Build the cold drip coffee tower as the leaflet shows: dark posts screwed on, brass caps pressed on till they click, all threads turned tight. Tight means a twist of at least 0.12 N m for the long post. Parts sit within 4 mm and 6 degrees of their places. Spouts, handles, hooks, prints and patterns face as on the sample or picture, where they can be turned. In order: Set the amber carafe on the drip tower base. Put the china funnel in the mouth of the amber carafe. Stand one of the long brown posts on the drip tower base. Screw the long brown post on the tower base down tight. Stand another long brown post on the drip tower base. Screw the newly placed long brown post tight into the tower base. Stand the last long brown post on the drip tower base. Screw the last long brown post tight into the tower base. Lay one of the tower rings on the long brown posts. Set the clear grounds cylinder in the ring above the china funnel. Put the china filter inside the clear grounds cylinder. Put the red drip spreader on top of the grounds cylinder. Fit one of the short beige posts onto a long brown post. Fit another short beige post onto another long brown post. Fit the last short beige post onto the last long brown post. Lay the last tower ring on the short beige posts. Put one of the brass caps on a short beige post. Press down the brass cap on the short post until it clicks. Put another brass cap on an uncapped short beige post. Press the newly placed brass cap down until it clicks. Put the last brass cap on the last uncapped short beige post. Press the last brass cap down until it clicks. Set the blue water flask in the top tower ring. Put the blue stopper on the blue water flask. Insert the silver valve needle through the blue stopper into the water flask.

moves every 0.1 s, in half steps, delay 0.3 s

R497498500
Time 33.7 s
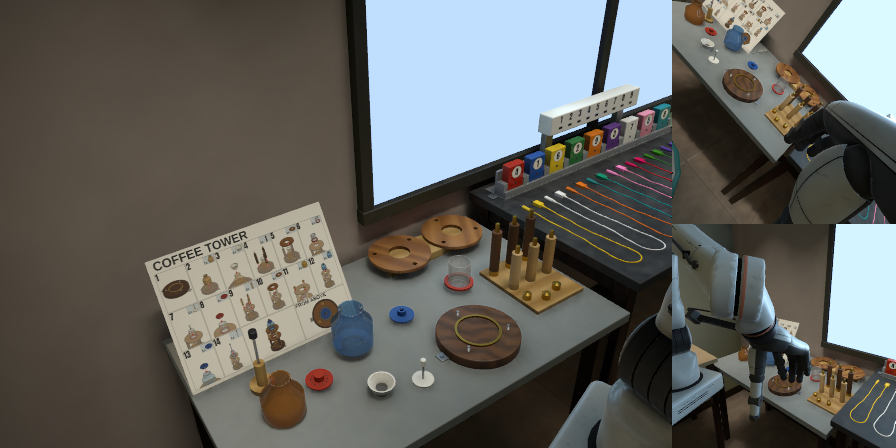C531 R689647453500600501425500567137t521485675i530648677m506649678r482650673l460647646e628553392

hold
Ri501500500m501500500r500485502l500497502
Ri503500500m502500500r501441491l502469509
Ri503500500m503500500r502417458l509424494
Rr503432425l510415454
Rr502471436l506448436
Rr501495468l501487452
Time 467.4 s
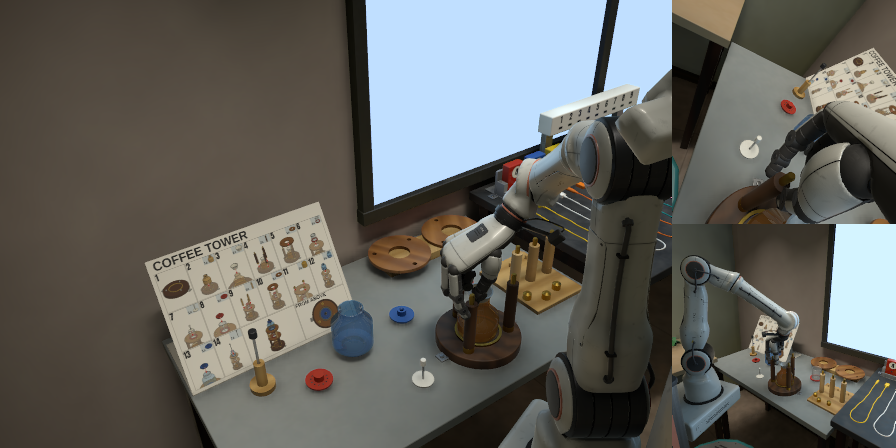C531 R557693484499600499401498485000t507552676i536579679m509564598r486559589l469558579e584576407

Rt516510496i495487494
Rt516511497i496486495
Ri498487495
Rt511508498i500489496
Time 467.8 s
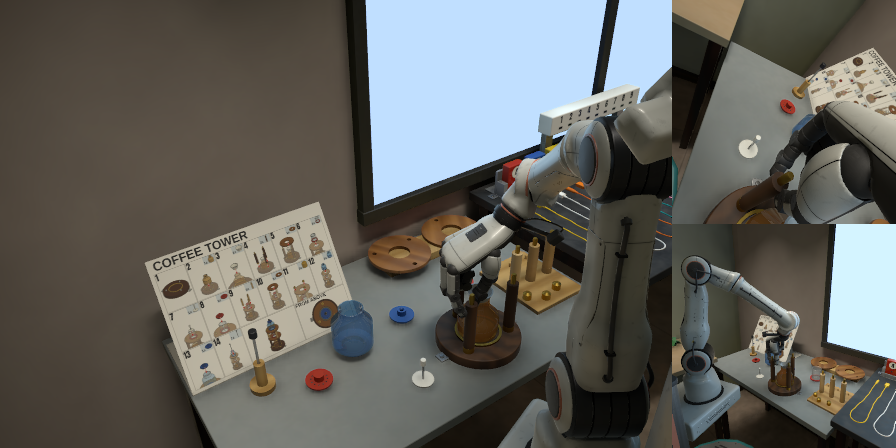C531 R556693485498600499401498485000t510551676i529581678m509564598r486559589l469558579e584576407

Rt509499500i500498499
Rt508490501i499507500
Rt508489502i500508501
hold
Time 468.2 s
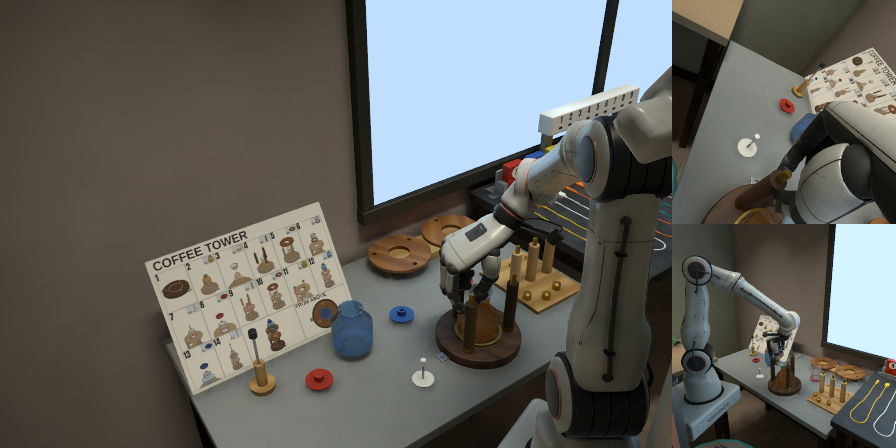C531 R556694486498600499401498485000t513551675i523580677m509564598r486559589l469558579e585576408

hold
hold
hold
Rt500501500i499501500m500499502r500500501
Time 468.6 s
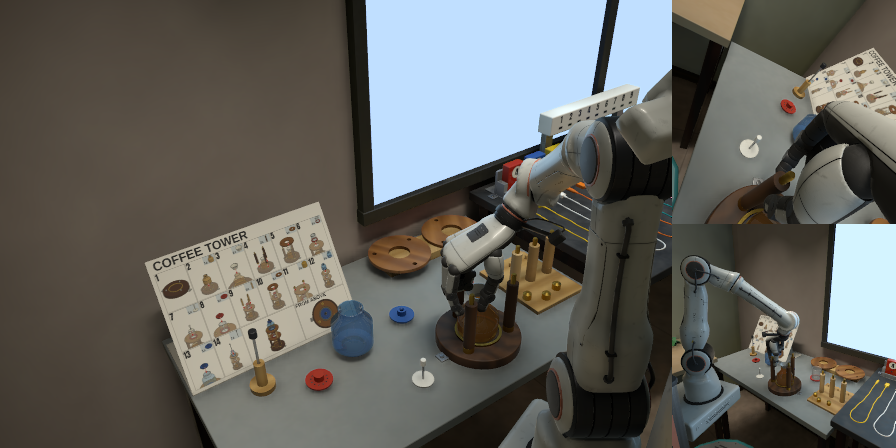C531 R557693484499600499401499485015t521540677i523588678m509564599r486559589l469558579e585576407

Rt500503500i498502500m500498506r500499504l501498504
Rr500498505
R501498499m500499504r499500503l500498504
R504488496501500499500r499500501
R506482494503500497500t500501499
R504488496
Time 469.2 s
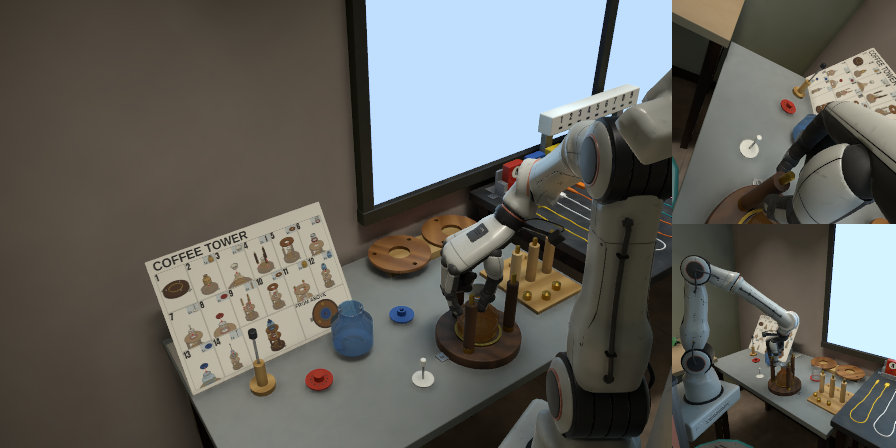C531 R557693484499600499401499486014t521541677i522590678m509562604r486557593l470556583e585576407

Rl501500500
hold
R500498500
Rt500502501i501495500
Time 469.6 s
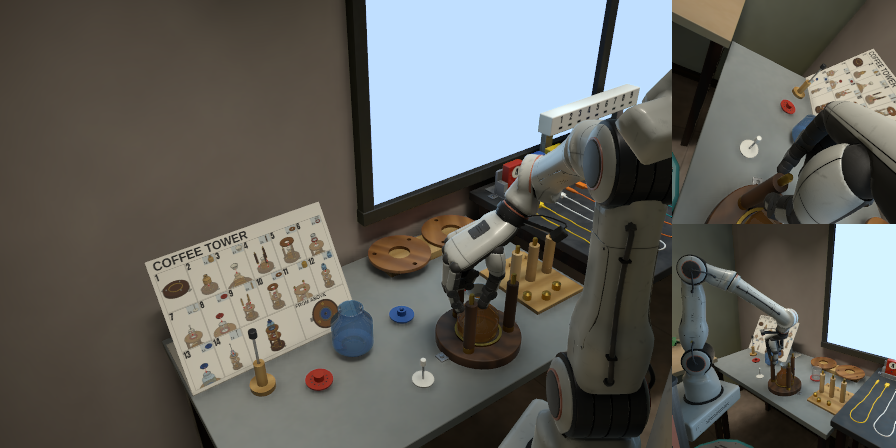C531 R558691484500600500401500486013t521542676i521591678m509561605r485557594l469555584e584576404

Rt500504501i501494500
Rt500504500i501493500
Ri500499499
Rt501510497i502488496m500500498r500500498l500500499
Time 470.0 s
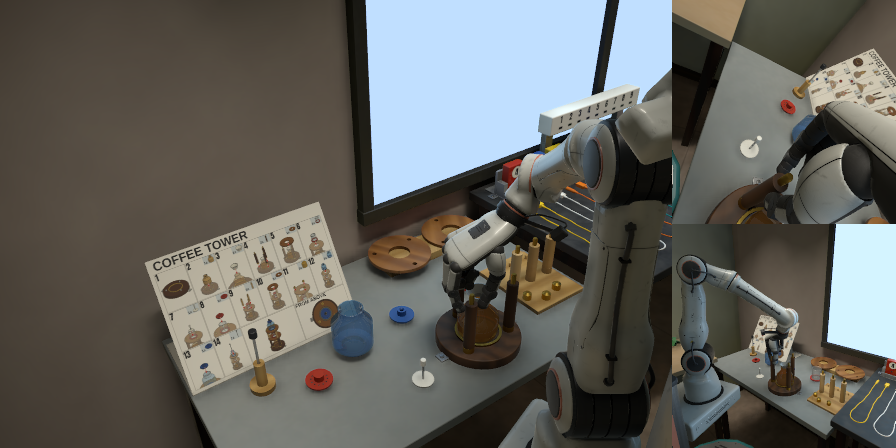C531 R558691484500600500401500486011t521543677i522589679m509561605r485557594l470555584e584576404

Rt502520494i503480493m500500495r500500496l501500496
Rt502526491i504473490r500500496
Rt502525492m500500495r500500496l501501496
Rm500500496r500500496l501501496
Rm500500496r500501496
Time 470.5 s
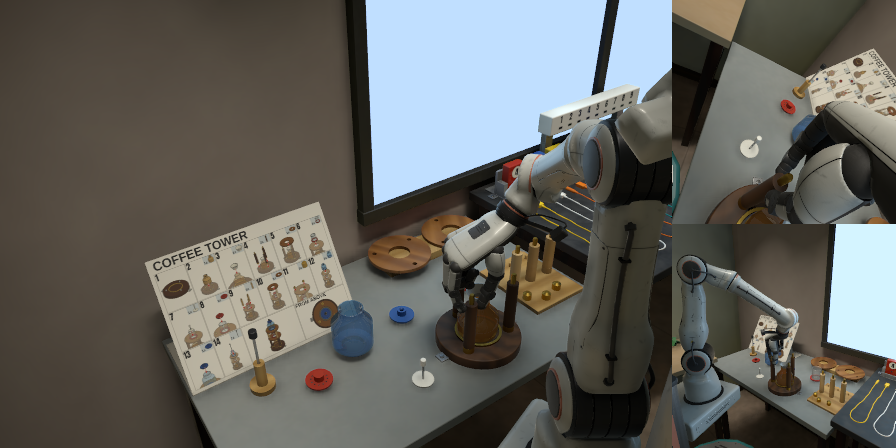C531 R558691484500600500401500486007t522546677i522586678m509562602r486557591l470556582e584576404

Rm500500496r500501496l500501497
R501498499500502500500m500500496r500501496l500501497
R501498499500510500500m500500496r500501496l500501497
R500498500500516500500m500500496r500501496l500501497
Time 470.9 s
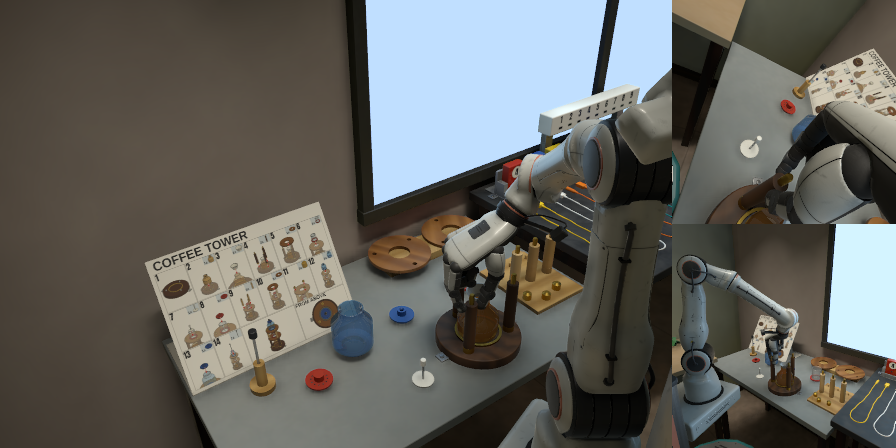C531 R558691484500600500401500486007t521546677i522586678m509562597r486557586l470557577e584576404

R500498500500518500500
R500498500500520500500m500501497r499502498l500501498
R500498500503522500500
R500498500503520500500
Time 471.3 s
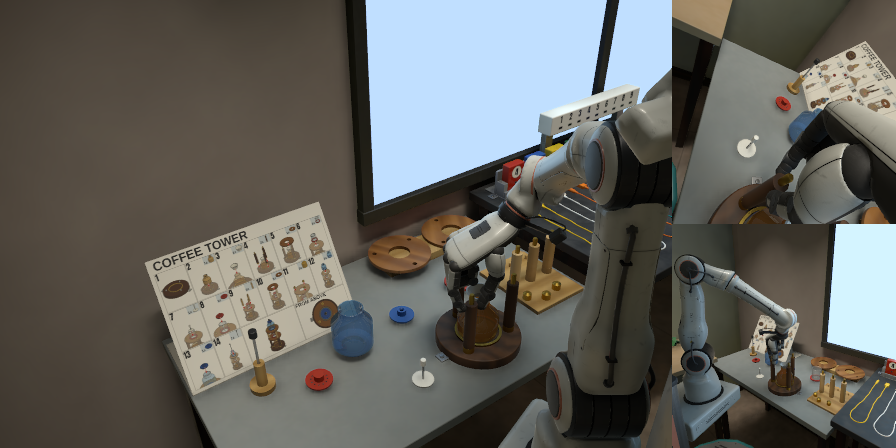C531 R558691484500600500400500494007t520546676i522586678m510562592r486559581l469558573e584576402

R501498501500520500500t507524492i504475491m500501499r500502499
R501498501500520500500
R501498501501516499500
R501498501503510500500t509525492
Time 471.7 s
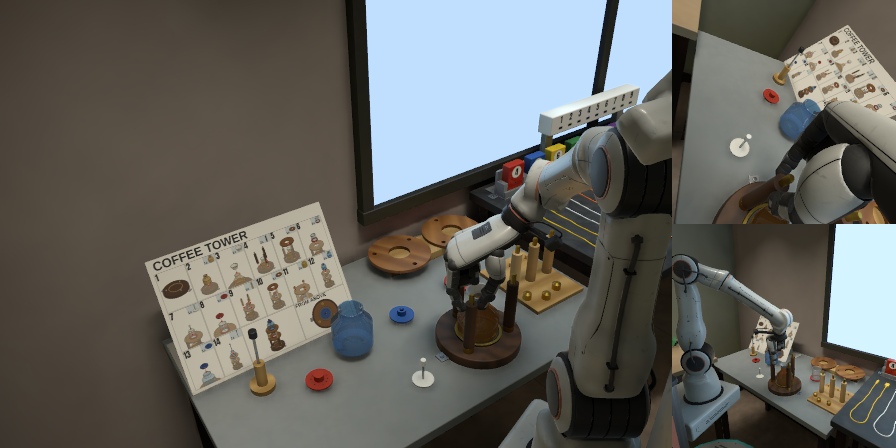C531 R558691483500600500400500509007t517547676i522586678m510563589r485560580l469559572e584576397

R500500500500500500500
hold
Rt509525492
hold
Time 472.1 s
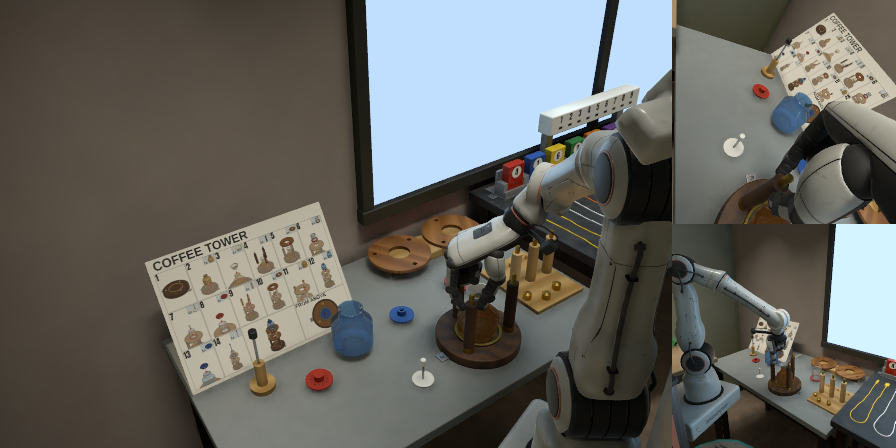C531 R558691484499600500402499518007t517546676i522586678m510564589r486561579l469559572e584576394

hold
R500500497500502500500
R500500497500508500500t510525492
R500500497500516500500
R500500497500522500500
R500500497500522500500
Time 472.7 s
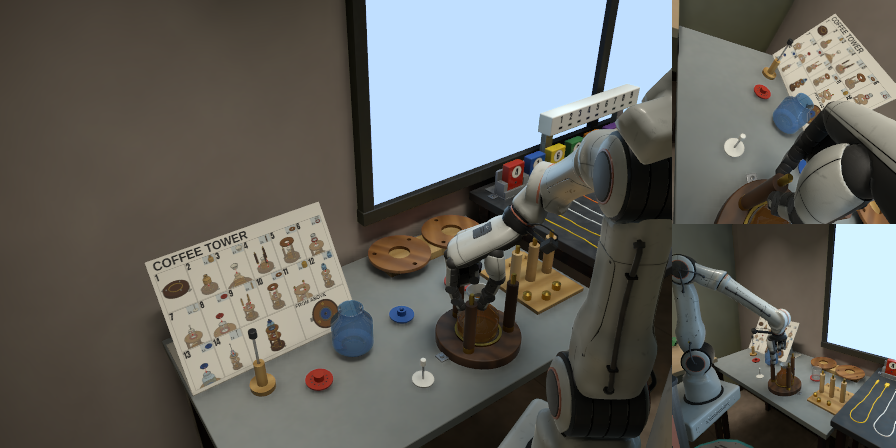C531 R558691484500600499401500517007t518546676i522585678m510564589r486561579l469559572e584576394

hold
Rt512525492i504477492
hold
R500500500500500500500
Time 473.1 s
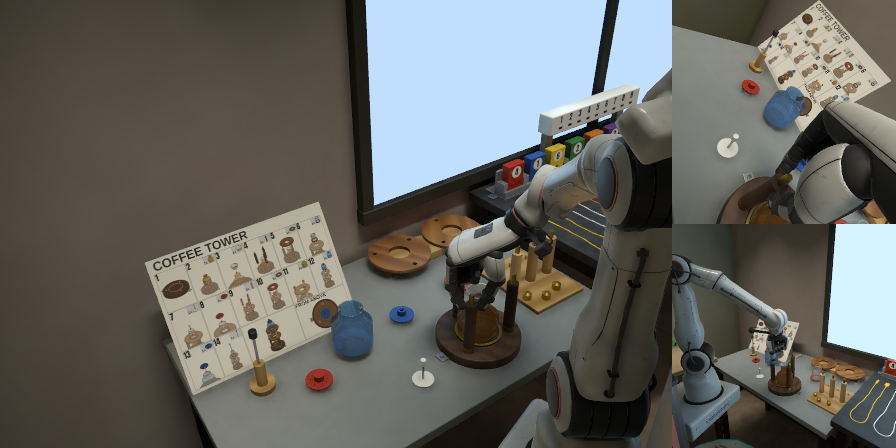C531 R558691484499600499405500530007t517546676i522585678m510564589r486561579l469559572e583576390

hold
hold
hold
Rt511526492
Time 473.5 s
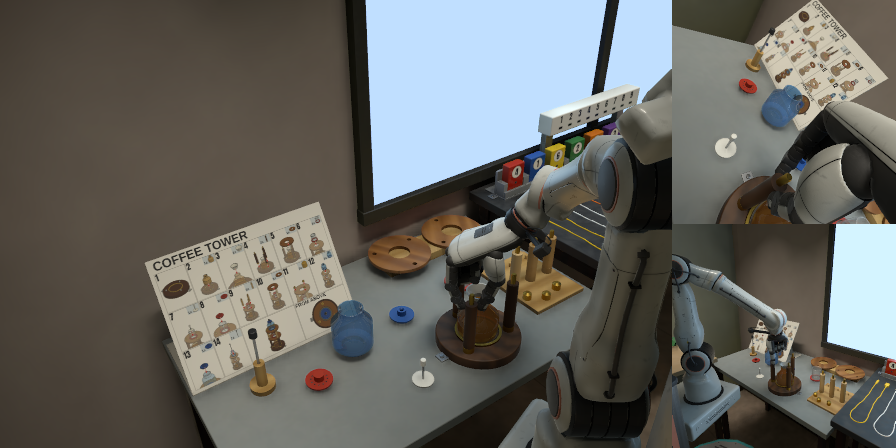C531 R558691484499600500405499531007t518546676i523585678m510564589r486561579l469559572e583576390

R500500500500500500500
hold
R499500496
hold
Rt508522492i503480493
Rt503510497i501491497
Rt500499500i500501500
hold
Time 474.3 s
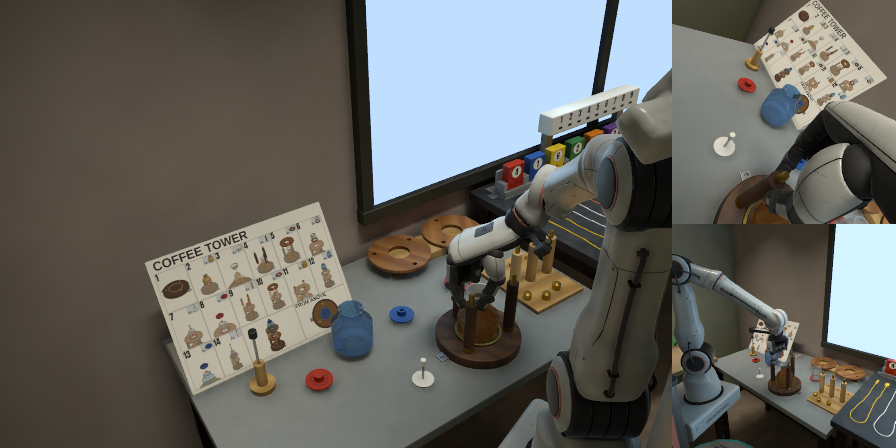C531 R558691485499600500405499530007t522547676i522585678m510564589r486561579l469559572e583576391

Rt501499500i500501500
Rt501499500i500502500
Rt501497500i500503500
Rt501491500i499510500m500498507r501498506l500498505
Ri499508500m500499506r501498505l500498504
Rt500495500m499499510r500497509l500498508
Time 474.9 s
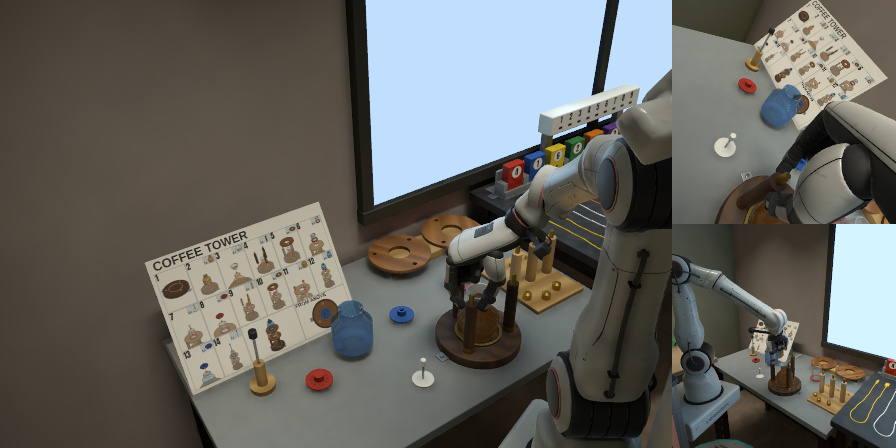C531 R558691484499600500405499531011t521544677i522588678m510564589r486561579l469559572e583576390

Rr499499506l501499504
Rt500501500m499501506r499500505
Rm500500503r500500503l501500502
Rm500500503r500500503
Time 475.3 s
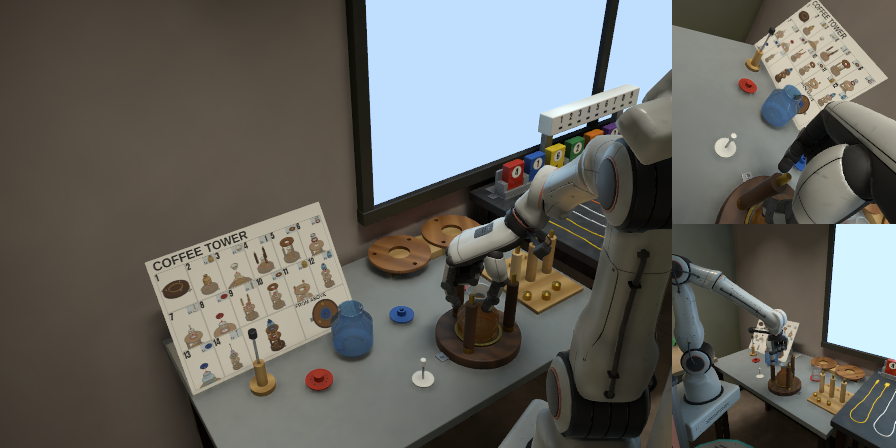C531 R558691484499600500405500531023t522535677i521597678m509562596r487559585l469557577e583576390

Rm500500503l500500502
Rm500500503r500499502l500500502
Rm500500503l501500502
R500498500t500499500r500499501l501500502
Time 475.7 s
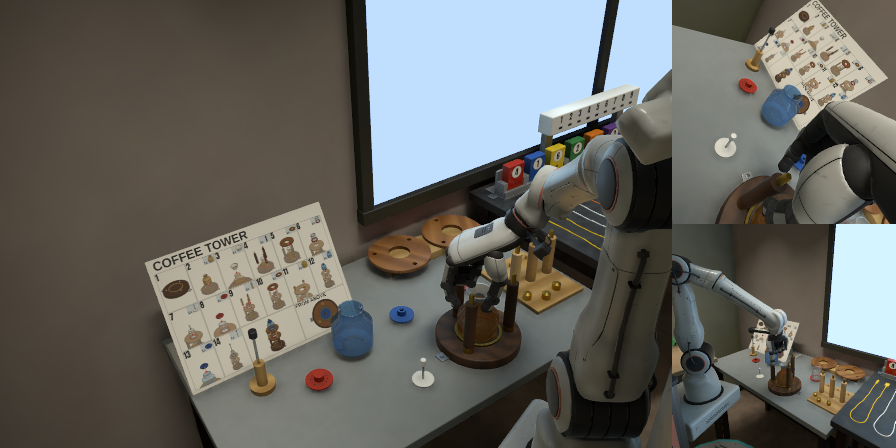C531 R558691484499600500405500531022t522536677i521597678m509562602r486558592l469556581e583576390

R500482497t500494500i500506500l501499502
R500460497t500488500i500511500
R499436501500502500500t500484500i500515500
R497422511
R493426535499506501500
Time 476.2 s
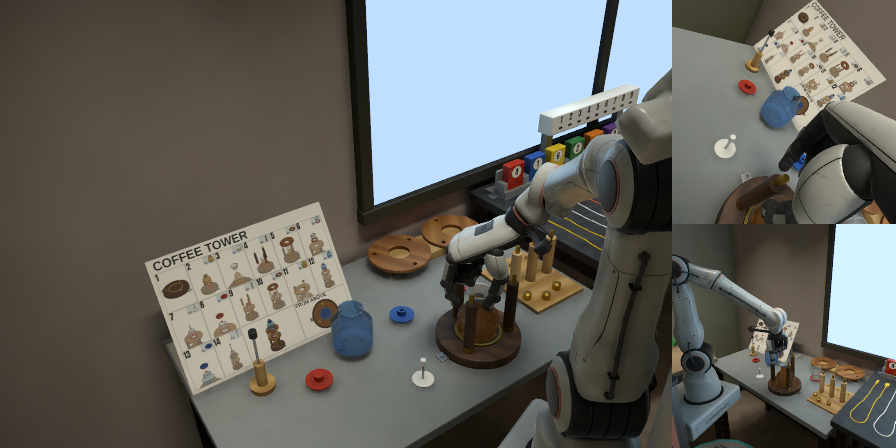C531 R558688484499600500405499531028t522533677i522601678m509562606r486557594l470556584e583576389

R486442565500512503500
R481462588500516503500
R478484593501518504500
R478502596503518506500
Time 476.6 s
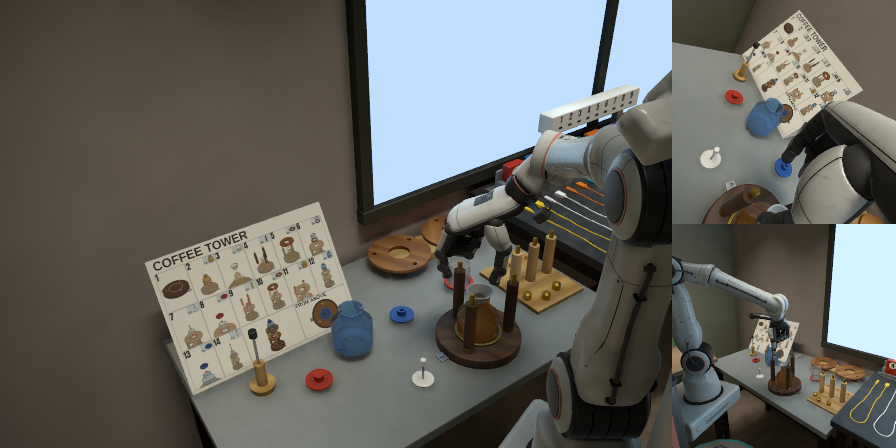C531 R557673489499600500406499534048t522519677i521613678m509562606r486557594l470555585e583576384

R478514596504520504500
R478524596506520503500
R479528592507520504500
R479532592507520504500
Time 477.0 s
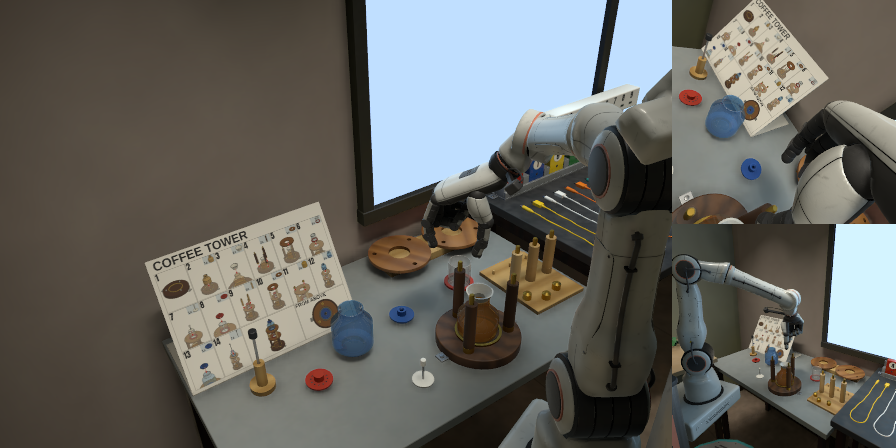C531 R552670510496600500411497546048t522519677i521613678m509562606r486557594l470555585e584576399

R481536591507520504500
R479540589507520504500
R479544586507520504500
R479548584508520503500
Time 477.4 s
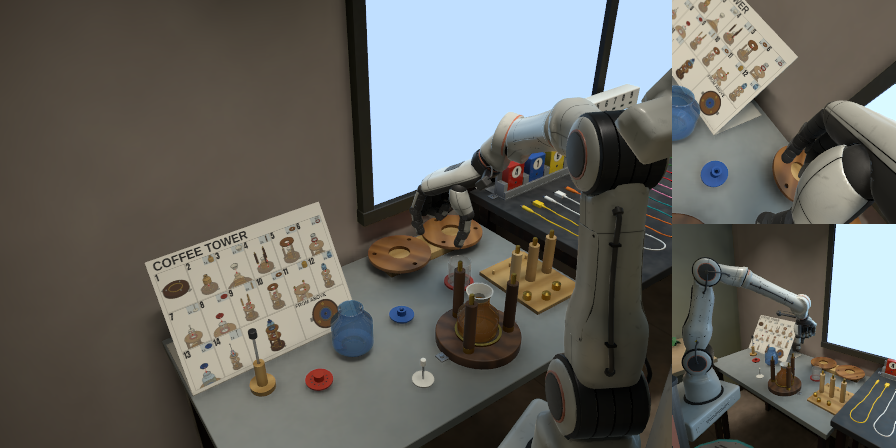C531 R547676531494600502419494559048t522519677i521613678m509562606r486557594l470555585e584578415

R481554582508520503500
R482558575508520503500
R483564571508518503500
R486570557508514503500
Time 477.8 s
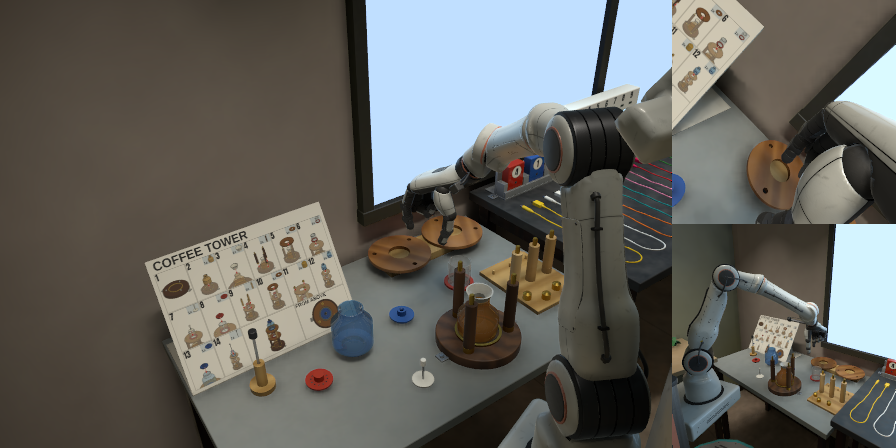C531 R543687550493600505429491570048t522519677i521613678m509562606r486557594l470555585e582583431

R490574541506510503500
R494564523504506501500
R497552508
R500532500
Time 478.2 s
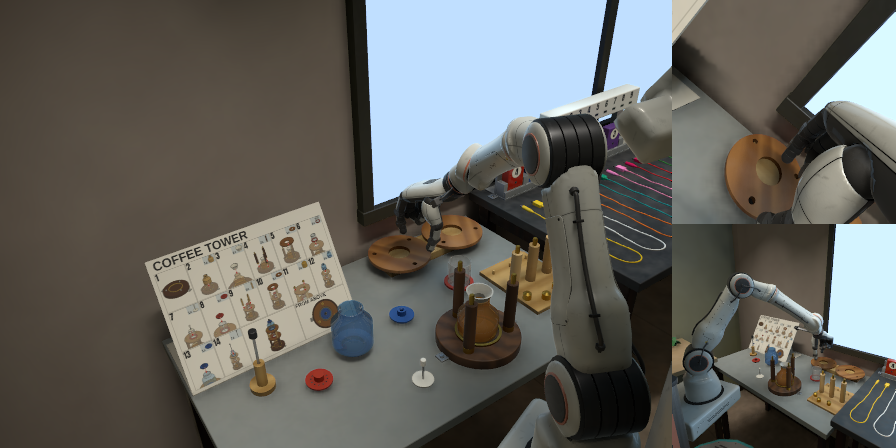C531 R539701564491599509437488577048t522519677i521613678m509562606r486557594l470555585e579591445

R501512496
hold
hold
hold
